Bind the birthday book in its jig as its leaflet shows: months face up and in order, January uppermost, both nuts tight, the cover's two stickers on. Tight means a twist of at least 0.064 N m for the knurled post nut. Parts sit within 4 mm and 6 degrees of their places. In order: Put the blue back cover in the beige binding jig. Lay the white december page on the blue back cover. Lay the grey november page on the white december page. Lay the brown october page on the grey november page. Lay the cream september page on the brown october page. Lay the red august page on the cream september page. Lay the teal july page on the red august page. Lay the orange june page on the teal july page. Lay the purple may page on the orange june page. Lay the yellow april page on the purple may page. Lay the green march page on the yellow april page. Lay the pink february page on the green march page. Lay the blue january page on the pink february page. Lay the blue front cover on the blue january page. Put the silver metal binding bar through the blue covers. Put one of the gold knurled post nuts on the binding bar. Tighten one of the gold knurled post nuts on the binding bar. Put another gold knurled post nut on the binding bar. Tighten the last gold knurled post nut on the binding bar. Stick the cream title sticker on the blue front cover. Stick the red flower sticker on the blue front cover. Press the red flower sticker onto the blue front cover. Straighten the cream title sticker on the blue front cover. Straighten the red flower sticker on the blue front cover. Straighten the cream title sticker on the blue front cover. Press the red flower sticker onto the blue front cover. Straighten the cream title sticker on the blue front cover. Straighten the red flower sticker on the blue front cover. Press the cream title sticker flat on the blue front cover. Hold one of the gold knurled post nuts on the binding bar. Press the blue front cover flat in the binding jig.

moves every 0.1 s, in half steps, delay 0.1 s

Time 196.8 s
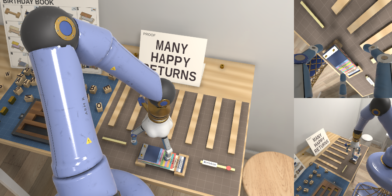C552 R493710371489599501599511511111t500436647i555532647m446531647e452583352

R544500525501426498500t500507500i491495500m510494500
R542500524502426496500t500507500i491495500m510494500e524514516
R543500522502426496500t500508500i491495500m510494500e523512514
R538500522503426499500t500508500i490494500m510494500e527508509
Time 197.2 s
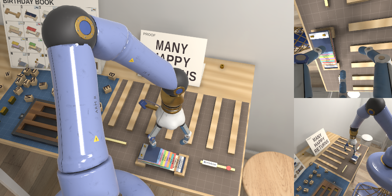C552 R503710376492600495577509564088t500444647i544526647m458524647e459586356

R539502520503424499500t500508500i490494500m511494500
R539502520503422497500t500508500i490494500m511494500
R539500520503424497500t500511500i489494500m511494500
R537500520503424499500t500512500i488493500m511494500
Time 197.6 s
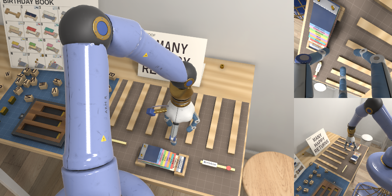C552 R512710381497600494528507596062t500454647i533519647m471517647e465588357

R537500520503424499500t500512500i489494500m505497500e532504502
R537500520503424499500t500513499i494496499m505497499e532504500
R537500520503422499500t500513499i496498499e538502496
R539500520504424502500t500504498i493496497m508496497e541502495
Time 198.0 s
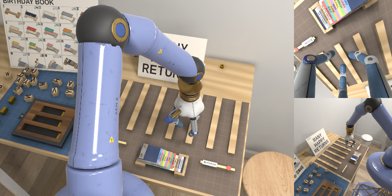C552 R519711385500600494476506597039t500468647i522513647m478513647e473588358

R539500520504426502500t500509496i483490492m516490492
R539502520504424502500t500502501i500500501m499500501
R541500521504424502500t500505500i497498499m503498499
R545500523502426501500t500496502i509505504m491505504
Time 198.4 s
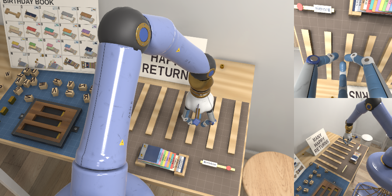C552 R529711390502600497421503562019t500478645i513508644m486508644e483589357

R547500523501426503500t500499501
R548502524503428503500e547520496
R552502526503428503500
R561502531502436501500
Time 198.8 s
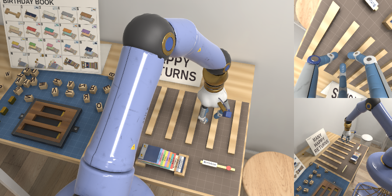C552 R540711396501600499400501510029t500477646i519511647m480511646e494593355

R569502537502452501500
R566502534502470501500
R553500528
R532500517
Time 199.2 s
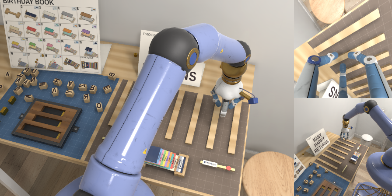C552 R554711403500600499402499478030t500477646i520511647m480511646e505602356

R512500507
R502500501
hold
hold
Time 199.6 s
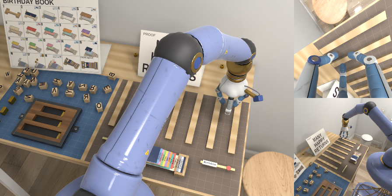C552 R556712405500600500402500478030t500477646i520511647m480511646e508605357

B502500500
B507502500
B514503500
B521504500
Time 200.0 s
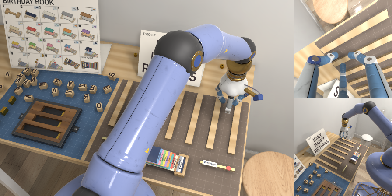C552 R557711407500600500402500479030t500477646i520511647m480511646e508605358

B527506500
B532507500
B536508500
B538508500
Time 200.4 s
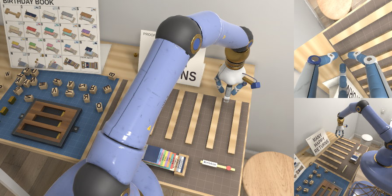C552 R558711420500600500402500479030t500477646i520511647m480511646e509605370

B539508500
B540508501
B538508501
B534508500
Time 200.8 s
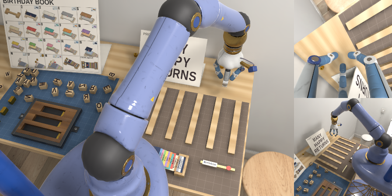C552 R559712436500600500402500479030t500477646i520511647m480511646e510605387

B530507500
B524505500
B518503500
B512502500
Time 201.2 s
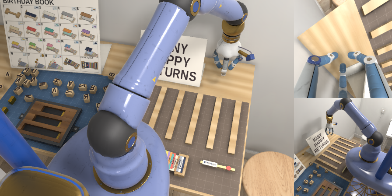C552 R560712449500600500402500478030t500477646i520511647m480511646e512605401

hold
hold
hold
hold
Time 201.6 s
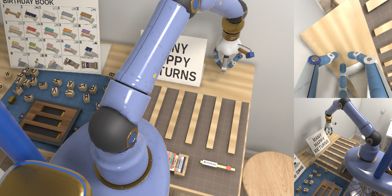C552 R561711452500600500402500479030t500477646i520511647m480511646e512605404

hold
hold
R500506511504500500500
R503512525510500497500
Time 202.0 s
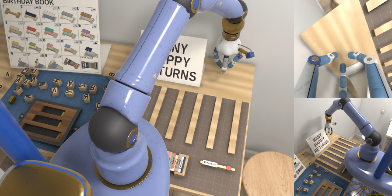C552 R561711452500600500402500478030t500477646i520511647m480511646e512605404

R504518538516500493500
R503522545520500493500
R500520537518500494500
R501514524512500496500
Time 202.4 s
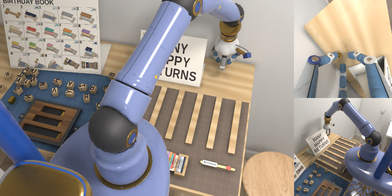C552 R561716461504599512402506479030t500477646i520511647m480511646e513607404

R503506514508500497500
R501502507
R498502504
hold
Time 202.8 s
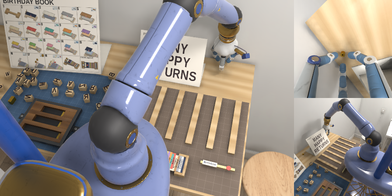C552 R562717464506598517403509479030t500477646i520511647m480511646e514608405

hold
hold
R503510503
R504522506
R502524505
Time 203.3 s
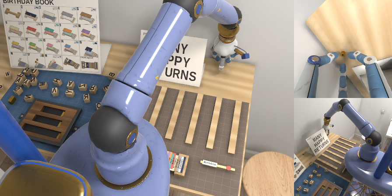C552 R562718465506598517403509479030t500477646i520511647m480511646e514609405

R503518503
R502514501
R502510501
R499504502
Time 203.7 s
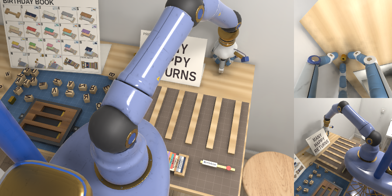C552 R562723465505598517403509479030t500477646i520511647m480511646e515613406

hold
hold
Rt500502500i499500500m502499500
Rt500505500i497498500m504498500
Rm504498500
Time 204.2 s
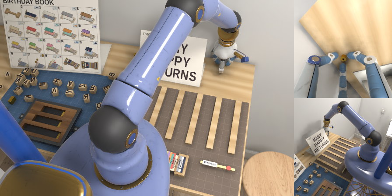C552 R562723465505598516403509479028t500478646i519511646m481511647e515613406

Rt500505500i497499501m504498500
Rt500504500i497499501m504498500
Ri497499501
Rt500504498i495497498m506497497
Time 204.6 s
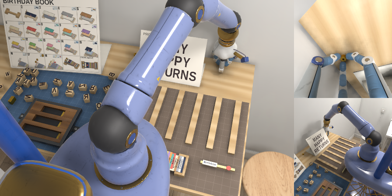C552 R562723466505598517403509479018t500484646i515509646m485509647e515613406

Rt500509496i489494494m512493493
Rt500506498i493496497m508496497
R500500500t500506498i492496496m507496497
R501502498i492495496m508496497
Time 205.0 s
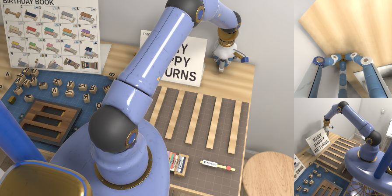C552 R562723466505598517403509479011t500487645i512507645m489506645e515614406

R499502497499500502500t500505498i494496497m506497497
R498502495497500501500t500503499i496497498m505498498
R499502493493500501500i497498499m504499499
R497502490490500503500t500502499i498499499m503499499
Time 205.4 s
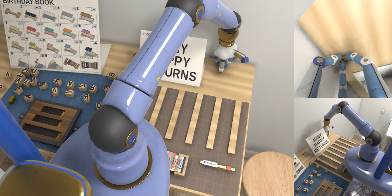C552 R562723465505599515403508479012t500487646i512507645m488506646e515614406

R497504490490500504500t500501499i499500499m502500499
R497504490487500505500m501500499
R497504490485500505500t500501500i500500501
R497504492488500504500t500503499i497498499m504499498
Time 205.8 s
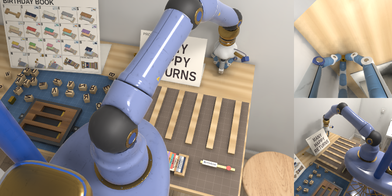C552 R561724463502600508402504478013t500486646i513507645m488507646e515616408

R497504492490500503500t500505498i495497498m507497497
R498504495493500501500
R499506497t500504498i496497498m505498498
R499508497i496498498m504498498
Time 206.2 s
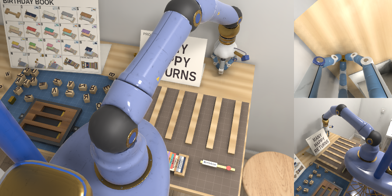C552 R561724462501600501402501478011t500487646i513507645m489507645e514619409

R499508497499500502500t500503499
hold
Rt500504499i495497498m505498498
Rt500504498m506497497
Rt500505498i493495497m507496497
R499504497t500506497i492495496m509496496
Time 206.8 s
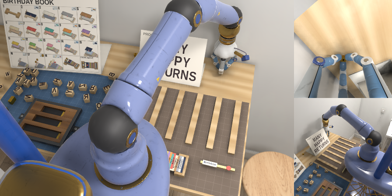C552 R561724462501600501402501478011t500487645i512507645m488507645e514620409

R498502499
R500500500
hold
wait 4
R500486500
